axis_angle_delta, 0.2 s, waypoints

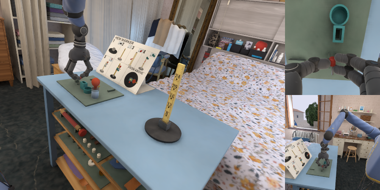R 597 268 47, 0 3 -100, -93 -36 -1, 7, tips 0 -16 158, 15 14 160, -15 12 160. Base. Camera 487 -648 422, 46 78 -43, 89 -43 18

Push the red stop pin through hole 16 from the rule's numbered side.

position: 0.0 0.1 0.6; rotation: -0.61 0.74 0.28 0.1; gripper: 0.0; thumb: 0.0 0.3 -0.2; index: 0.0 -0.3 -0.2; middle: 0.0 -0.3 -0.1
